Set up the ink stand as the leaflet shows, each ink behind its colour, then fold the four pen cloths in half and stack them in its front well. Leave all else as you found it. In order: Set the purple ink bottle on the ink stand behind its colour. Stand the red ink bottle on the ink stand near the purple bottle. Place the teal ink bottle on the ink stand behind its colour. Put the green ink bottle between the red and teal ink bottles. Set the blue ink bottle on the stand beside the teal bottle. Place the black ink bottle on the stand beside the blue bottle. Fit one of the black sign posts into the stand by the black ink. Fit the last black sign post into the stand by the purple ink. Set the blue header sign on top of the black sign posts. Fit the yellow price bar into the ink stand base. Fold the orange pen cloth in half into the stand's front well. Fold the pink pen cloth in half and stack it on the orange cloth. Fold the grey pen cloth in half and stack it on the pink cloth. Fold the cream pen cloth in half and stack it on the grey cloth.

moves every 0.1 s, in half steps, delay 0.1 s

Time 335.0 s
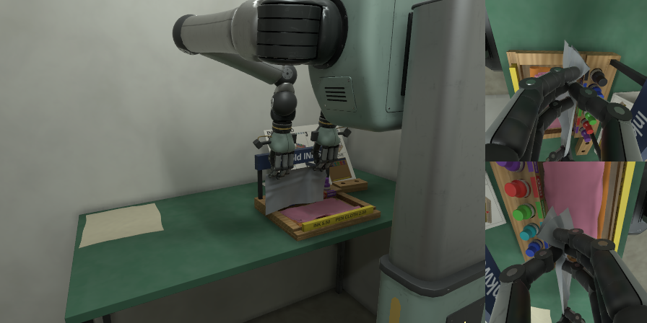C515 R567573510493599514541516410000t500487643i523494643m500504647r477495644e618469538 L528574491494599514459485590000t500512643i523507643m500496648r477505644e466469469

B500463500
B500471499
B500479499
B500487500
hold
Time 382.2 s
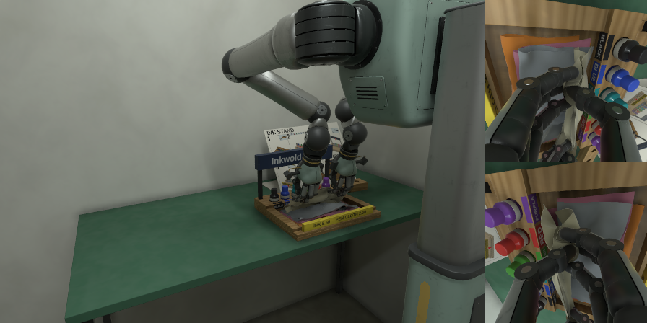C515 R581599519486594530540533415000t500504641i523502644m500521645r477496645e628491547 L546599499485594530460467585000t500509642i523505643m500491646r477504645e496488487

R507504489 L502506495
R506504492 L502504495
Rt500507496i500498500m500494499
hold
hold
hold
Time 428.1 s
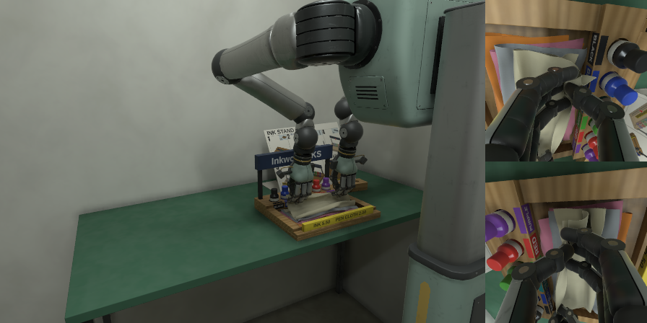C515 R583601521491598520542522412000t500501641i523503644m500515648r477504644e637492549 L543602507490598520458478588000t500507645i523505644m500491649r477501644e490489483

R500502500
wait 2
R501500497
hold
R502498495 L501498496
R504494492 L502494493497500499500
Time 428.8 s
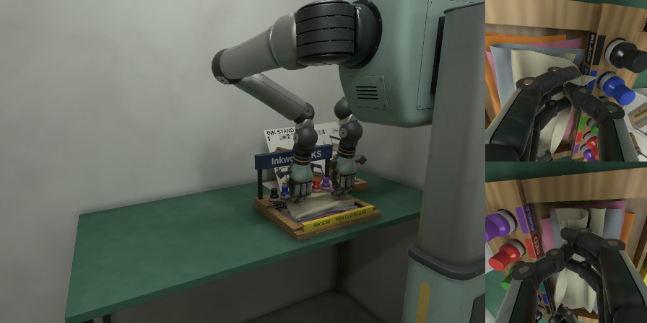C515 R583601522491598520542522412000t500501641i523503644m500515648r477504644e637492549 L542602507490597520458477588000t500507645i523505644m500491649r477501644e490489483

R505488490497500499500 L505488490
R507484489497500497500 L505484485497500499500
R508482487497500497500 L508480482495500498500
R507480483495500498500 L510478481494500496500
R507478483495500498500e499480503 L508476480495500498500
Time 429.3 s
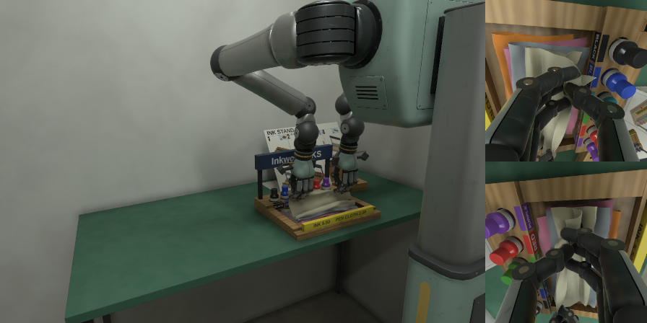C515 R585597519492598517542519411000t500501641i523503644m500515648r477504644e637489549 L544598504492598517458481589000t500507645i523505644m500491649r477501644e489487482

R507478485495500498500e499476503 L508476480495500498500
R509478484495500498500 L510476480495500498500
R509476484495500498500 L510476480495500498500
R508478482495500498500 L508478482495500498500e498478501
R508480482495500498500 L508478480493500498500
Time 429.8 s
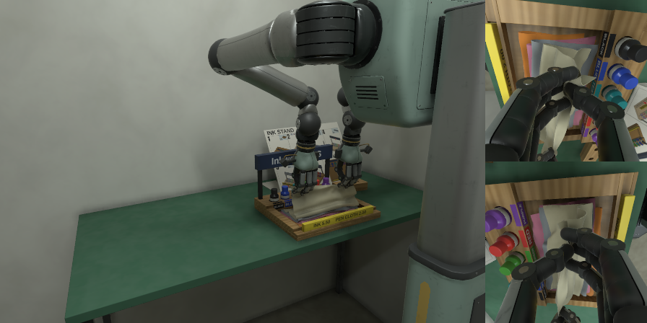C515 R587590514494599512542513410000t500501641i523503644m500515648r477504644e637484549 L546591499495599512458487590000t500507645i523505644m500491649r477501644e488483482

R508480482495500498500 L510478480493500498500
R510482481494500496500 L511480477495500498500
R513494476494500496500 L512492474495500498500
R512506474495500498500 L513502472495500498500
R512514474 L513510472
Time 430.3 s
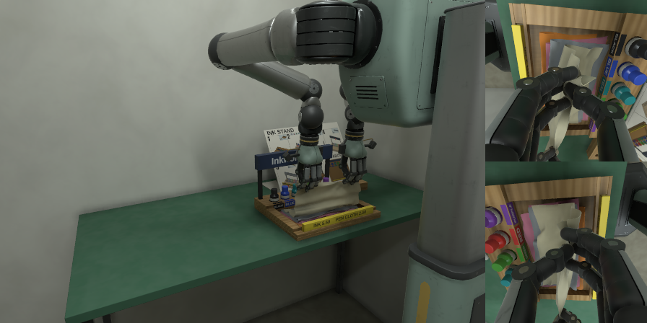C515 R589586509497600507543508410000t500501641i523503644m500515648r477504644e638482550 L549586493497600507457493590000t500507645i523505644m500491649r477501644e488479482

R512516474497500499500 L513512470497500499500
R510516475496500499500 L513514470495500498500
R510516475495500498500 L511514473
R511518477 L512516474497500499500
R510520480497500499500 L510520475497500499500
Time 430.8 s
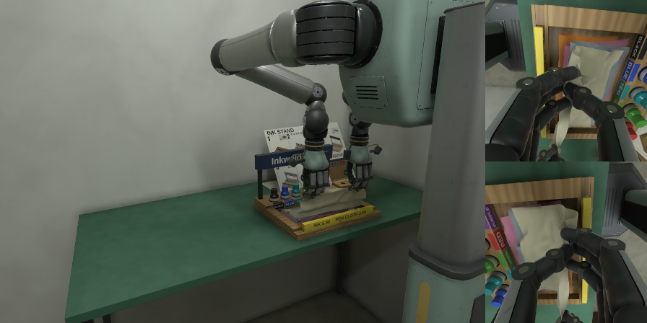C515 R592590503499600503543504410000t500501641i523503644m500515648r477504644e637486549 L553589485498600504457496590000t500507645i523505644m500490649r477501644e489483483

R510522480497500499500 L511522477497500497500
R508522482497500499500 L511524477497500497500
R507520485497500499500 L508522482497500499500
R506518487497500499500 L507518485497500499500
R505512490 L505512490
